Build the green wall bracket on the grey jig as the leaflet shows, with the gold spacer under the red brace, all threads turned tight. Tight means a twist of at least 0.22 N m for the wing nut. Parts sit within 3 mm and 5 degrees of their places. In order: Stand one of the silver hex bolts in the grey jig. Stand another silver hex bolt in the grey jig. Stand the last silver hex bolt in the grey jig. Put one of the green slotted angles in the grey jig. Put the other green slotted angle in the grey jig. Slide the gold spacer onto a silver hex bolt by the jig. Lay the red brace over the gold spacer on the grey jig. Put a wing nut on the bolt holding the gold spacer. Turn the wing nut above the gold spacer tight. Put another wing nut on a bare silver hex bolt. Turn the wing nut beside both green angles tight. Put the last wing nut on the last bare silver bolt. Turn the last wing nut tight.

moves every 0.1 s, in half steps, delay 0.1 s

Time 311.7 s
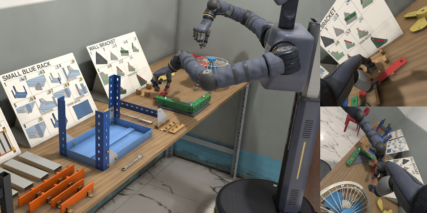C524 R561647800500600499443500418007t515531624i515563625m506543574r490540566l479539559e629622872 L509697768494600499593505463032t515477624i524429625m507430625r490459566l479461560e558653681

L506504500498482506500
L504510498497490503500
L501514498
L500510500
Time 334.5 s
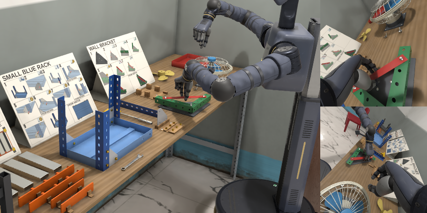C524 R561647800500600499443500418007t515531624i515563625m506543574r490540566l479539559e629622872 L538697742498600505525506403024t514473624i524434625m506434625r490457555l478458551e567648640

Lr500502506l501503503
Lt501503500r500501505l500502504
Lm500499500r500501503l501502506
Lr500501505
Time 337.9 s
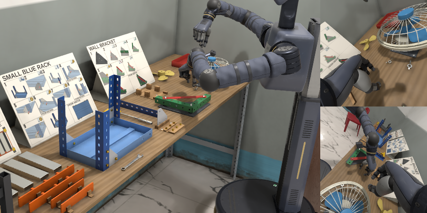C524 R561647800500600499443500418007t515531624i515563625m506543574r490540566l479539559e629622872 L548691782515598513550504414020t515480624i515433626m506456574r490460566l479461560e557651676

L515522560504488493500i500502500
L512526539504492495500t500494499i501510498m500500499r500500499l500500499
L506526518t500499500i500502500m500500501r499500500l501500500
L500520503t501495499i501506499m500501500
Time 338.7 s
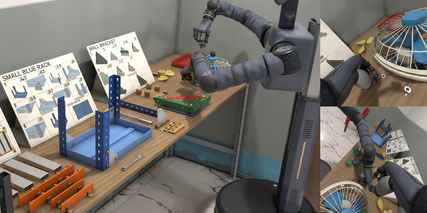C524 R561647800500600499443500418007t515531624i515563625m506543574r490540566l479539559e629622872 L551698794519597518557504418000t515464622i517445623m506456573r490460565l479461559e559657684

L501502498
L503512500
L505522504i500499500e502504504
L506528505
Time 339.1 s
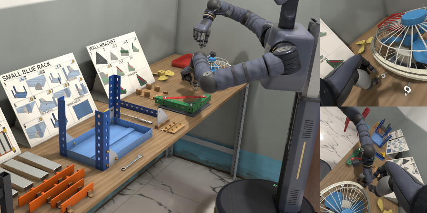C524 R561647800500600499443500418007t515531624i515563625m506543574r490540566l479539559e629622872 L551699794519597518557504418006t515469625i515438625m506457575r490460566l479461560e560657684

L506526505
L505520504
L503512503
hold
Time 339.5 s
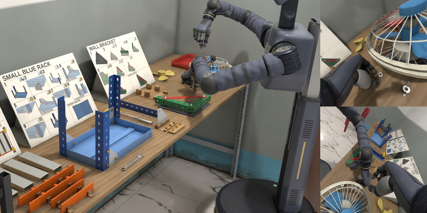C524 R561647800500600499443500418007t515531624i515563625m506543574r490540566l479539559e629622872 L552705795519597518557504418007t515469625i516438625m506457575r490460566l479461560e561660685

hold
hold
L501500498t500493499i500504500
hold
Lt500494500i500505500
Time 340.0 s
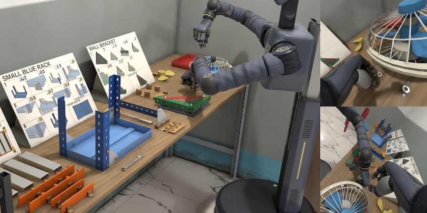C524 R561647800500600499443500418007t515531624i515563625m506543574r490540566l479539559e629622872 L553705795519597518557504418001t515464624i516441625m506457575r490460566l479461560e561660685

L500500500t500496500i500505500
Lt500497500i500505500
Lt500496500i500505500
L500496500t500499500
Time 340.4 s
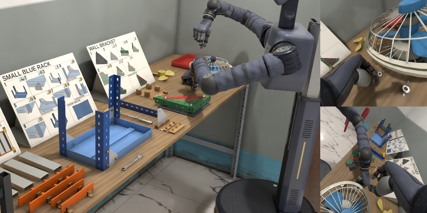C524 R561647800500600499443500418007t515531624i515563625m506543574r490540566l479539559e629622872 L553705795519597518557504418000t515461625i516445626m506457575r490460566l479461560e561660685

L500490500t501494498i501506497m500500498r500500499l500500499
L500484500t501489496i502511495m500500497r500500497l501500497
L500484500t502486495i502512495m500500497
L500486500t502488495m500500497r500500497
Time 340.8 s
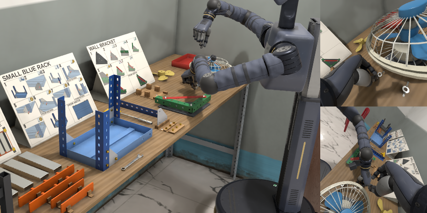C524 R561647800500600499443500418007t515531624i515563625m506543574r490540566l479539559e629622872 L553702795519597518557504418000t515460624i516446625m506457572r490460564l479461558e560658685

Lt502487495m500500497r500500497l501500497
Li502513495m500500497
Lt501488496m500500497r500500497
Lm500500497r500499497l500500498
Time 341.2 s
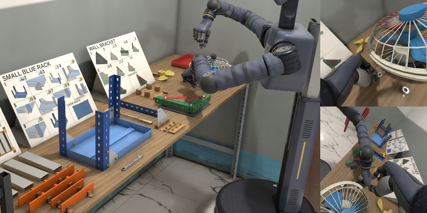C524 R561647800500600499443500418007t515531624i515563625m506543574r490540566l479539559e629622872 L553701795519597518557504418000t515459624i516446625m506457568r490460561l479461555e560658685

R494502498t500504500i500495500 L502496494500502500500
R482506493500496500500 L504490480500504500500t502488496m500500497r500499497l500500498
R465514489498494499500t500504500i500495500 L503482463501508498500
R449520483494490498500t500504500i501494500e452498485 L503472444503514497500
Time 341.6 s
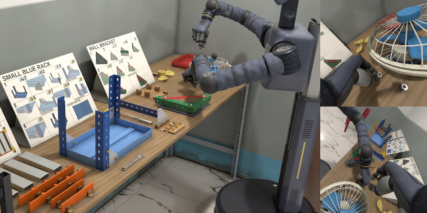C524 R557648799501600499445499417002t515534624i516559626m506543575r490540566l479539559e625622871 L553700791520596517555504416000t515460624i516446625m506456565r490459558l479461553e559657681

R433526477491486495500t500504500i501495500e436502480 L506464429503520497500i502512495m500499498r500499499l500499499
R418532473490480494500t500504500i501494500e418508470 L510456411503528497500
R409538465488474492500t500504500i500495499e406514459 L510452401504534495500
R404544455485470493500t500504500 L509452397504536493500m500499499r500499499l500499499
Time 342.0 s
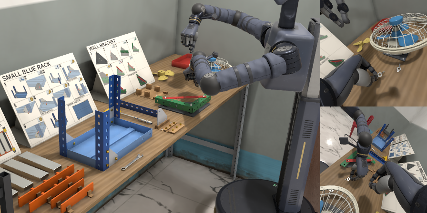C524 R541655793506599492457495410000t515539624i517552626m506543575r490540566l479539559e608624865 L555691773525596515538505408000t515460624i516447625m506455564r490459557l478460552e559652663

R409548444485468490500t500504500 L509456400502534494500
R419552434483468489500t500506498i501493498m500500499 L510466408502530494500
R437552423485468487500t500504498i501494498m501500497r500500497l501500498 L509480421502524494500
R460552411488466487500l501500497 L509498437501518496500
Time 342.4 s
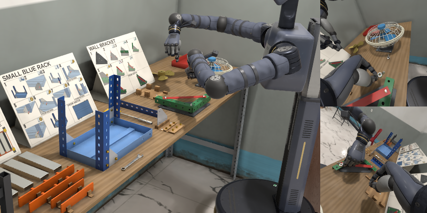C524 R524666778519597483479487403000t515540624i517551626m506543573r490540565l479539559e586631848 L558684754531594512518506402000t515460624i516447625m506455563r490458556l478459551e563650647

R484550402488466487500t501504499m500500497r500500497e430534406 L506512456500512497500
R507548399489468485500m500500497r500500497l500501498e445528414 L503520479
R525546400489470485500m500500497r500501498e455528420 L500520494
R531546405492472485500l500501499e467534422
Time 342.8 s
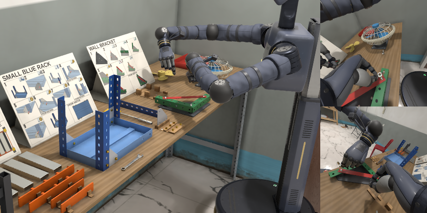C524 R525676757534592481501480402000t515540624i517551625m506543570r490540562l479540556e573638829 L558687748533594510513506401000t515460624i516447625m506455563r490458556l478459551e566652643

R529546414495476488500i501496499r500501499e473534424
R525546427495480490500e480530433
R521548444496486492500m500501499
R513548466497490495500t500503498
